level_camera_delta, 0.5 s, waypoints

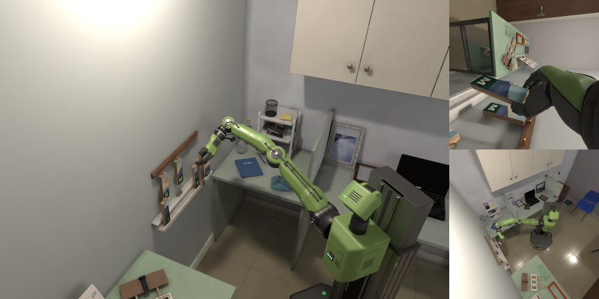R -119 1014 1399, -78 63 3, -3 1 -100, 43, tips 29 29 123, 21 84 124, 4 89 125, -10 38 59. Base. Camera 2050, 0 57 82, 100 -1 0

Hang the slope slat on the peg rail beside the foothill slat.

R509493515500501502485t499508498i500491499r500500500 B500500500
